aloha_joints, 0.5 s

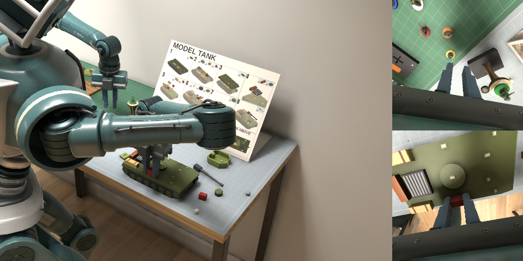R joints 99 30 -116 127 -97 69 68, 312 -89 62, 1 0 -100, 49 -87 0, 21. L joints 95 70 -106 134 -96 81 -57, 316 258 93, -1 0 -100, 86 -51 -1, 19. Torso joints 373. Base. Camera -118 -1010 888, 44 71 -56, 87 -48 7
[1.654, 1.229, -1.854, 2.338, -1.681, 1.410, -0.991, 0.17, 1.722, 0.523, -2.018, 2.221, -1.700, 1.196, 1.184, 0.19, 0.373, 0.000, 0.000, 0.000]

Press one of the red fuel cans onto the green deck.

[1.657, 1.229, -1.852, 2.338, -1.677, 1.413, -0.992, 0.17, 1.719, 0.523, -2.017, 2.221, -1.699, 1.196, 1.184, 0.14, 0.372, 0.000, 0.000, 0.000]
